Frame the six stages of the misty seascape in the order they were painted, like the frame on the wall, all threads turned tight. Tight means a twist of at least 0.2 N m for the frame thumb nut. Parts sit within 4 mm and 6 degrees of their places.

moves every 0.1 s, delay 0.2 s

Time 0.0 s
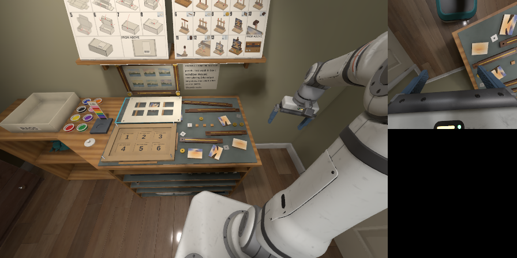C551 R599617349500600500405501530110e559516277

hold
B497500500
B488500500
B476500500
B466500500
B458500500
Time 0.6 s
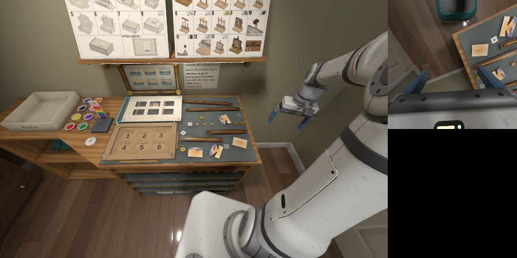C551 R599617349500600499405500530110e559516277

B453500499
B451500499
B453500499
B458500499
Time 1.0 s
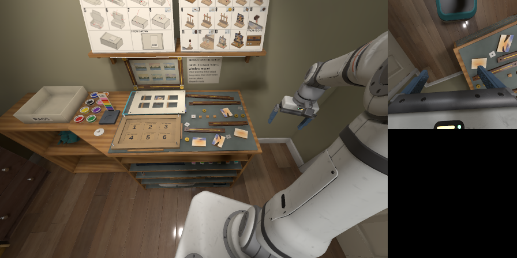C551 R599617349500600499405500530110e560516279

B466500499
B477500499
B489500499
B497500503
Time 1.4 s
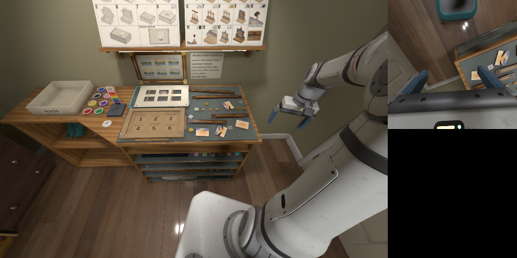C551 R599617349500600500405500530110e560516279

B500500511
B500500525
B500500540
R499500500 B501501554
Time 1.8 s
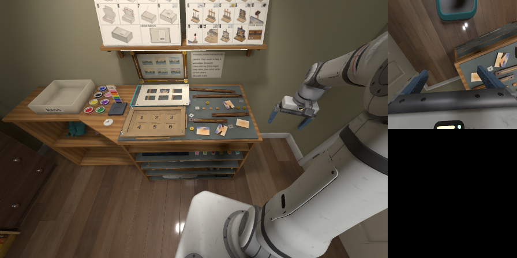C551 R599617349500600499405500530110e559516277

R499500501 B501501567
R499500501 B501501579
R499500500 B501502589
B501503596
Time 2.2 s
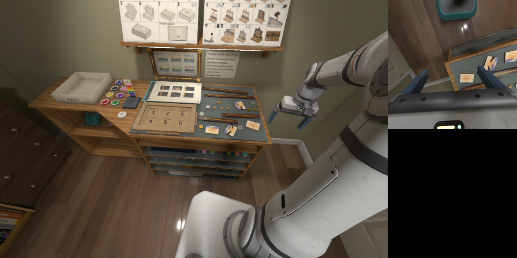C551 R599617349500600499405500530110e560516276

B500503604
R500499499 B501505609
R499500501500499500500 B502507611
B501507609
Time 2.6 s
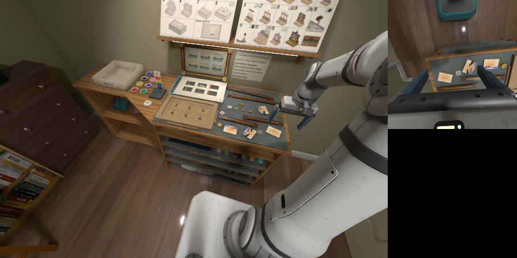C551 R598617350500600500405500530110e560516277

R501500499 B499507608
B501511600
B500512594
B499511591
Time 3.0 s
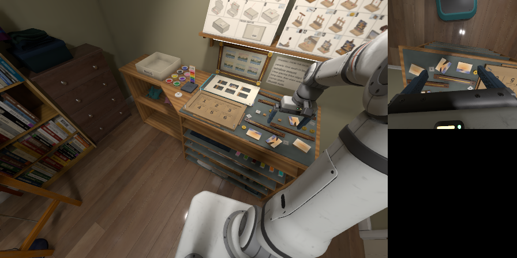C551 R598617350500600500404500529110e560516277

B500514582
R499500501 B501517570
B501515560
B503517550
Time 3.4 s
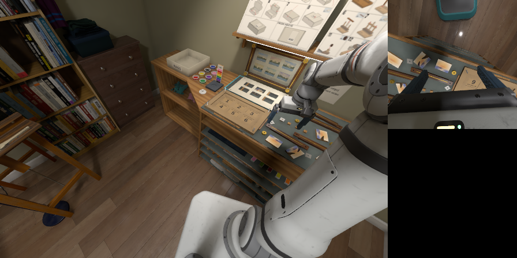C551 R598617349500600499404501529110e560516276

R500500500500501500500 B504518534
R500501502 B503518519
B507518508
R501500499 B515518496
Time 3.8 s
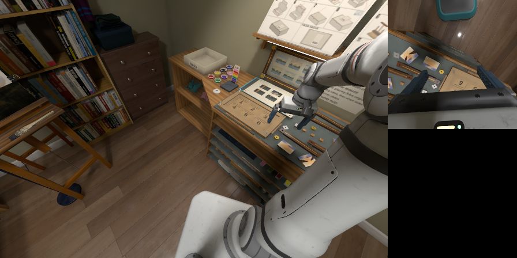C551 R598617349500600499405501530110e560516276

B523517479
R503501501 B531515462
B538514449
B544513438
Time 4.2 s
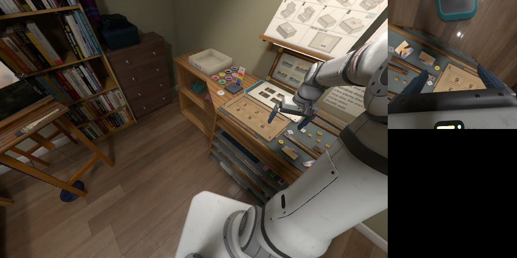C551 R599617349500600500405500530110e559516275

R501500500 B548511430
B549509425
B549507423
B548505423
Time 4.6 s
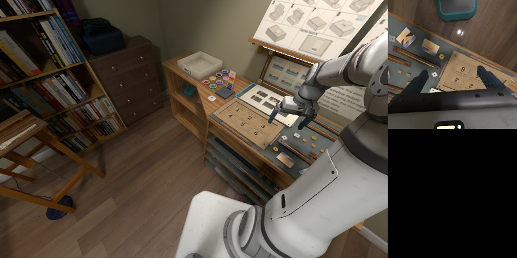C551 R599617349500600499405500530110e558516275

B544504425
B538502430
B531501439
B523500450
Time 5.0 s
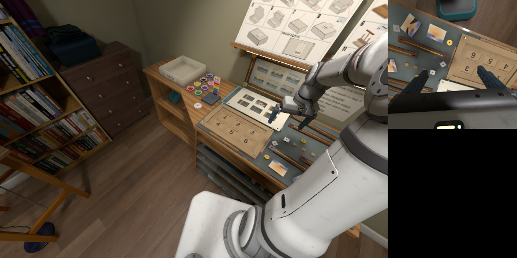C551 R599617349500600499405500530110e558516275

B514499463
R499500499
hold
R499500500
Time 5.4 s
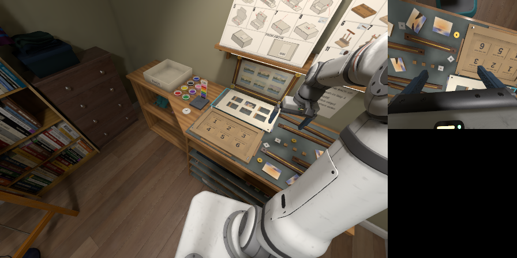C551 R599617349500600499405500530110e559516276

R499500501
hold
hold
hold
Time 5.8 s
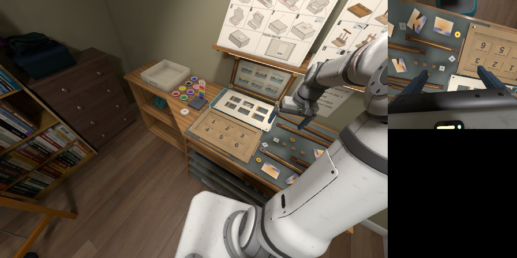C551 R599617349500600499405500530110e559516277

hold
R501505498500494500462 B500500500
R503512496500487500500
R506523493500476500500
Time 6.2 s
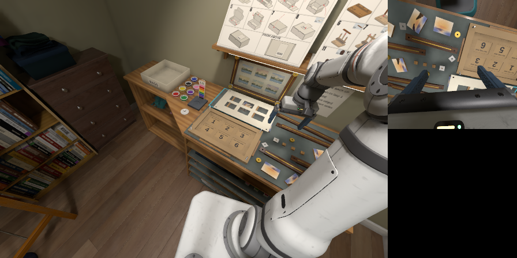C551 R599617349500600500404500529110e559516277

R508532489500465500500
R508537485500458500500
R508539483500455500500
R506537482500456500500
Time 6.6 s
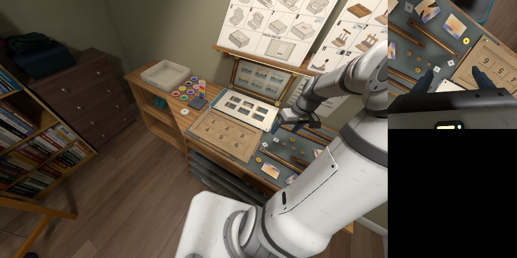C551 R602629345500600499401500487081e562517280

R504532483500460500500
R502523486500470500500
R502514491500481500500
R501506496500491500500
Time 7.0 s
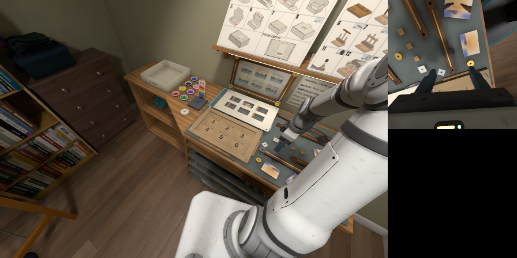C551 R604644338500600499427499432072e567520284

hold
hold
R498504496
R496510491
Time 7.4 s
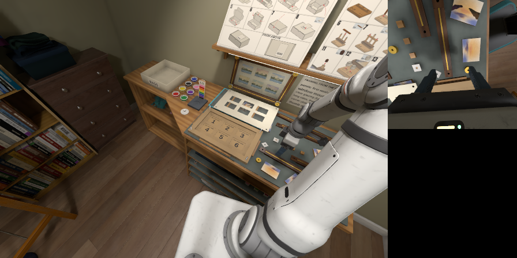C551 R604647337500600499436499423072e568520285

R493518482
R491525476500500499500
R489528473
R489527474
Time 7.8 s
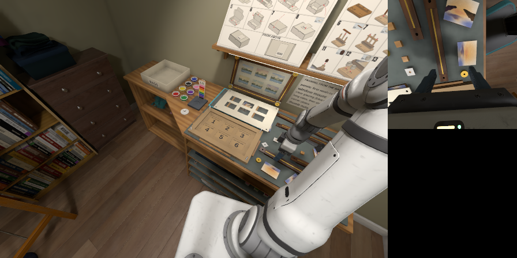C551 R602653331500600499436499423072e569521285

R492520480
R495512487
R498505494
hold
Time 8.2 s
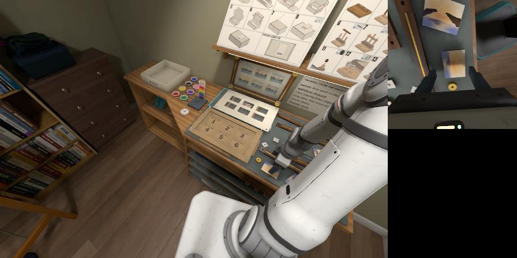C551 R598663321500600499436500423072e572522287

R500500500
hold
R500501500
R500505500
R500510501
R500513501
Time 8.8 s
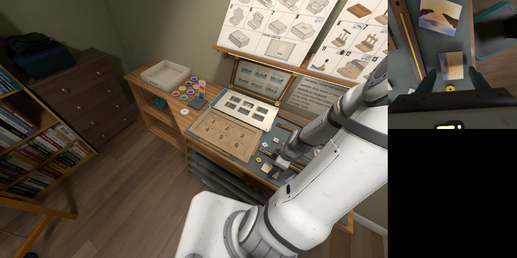C551 R598664321500600499436500423072e572522288

R500514501
R500513500
R500510500
R500505499
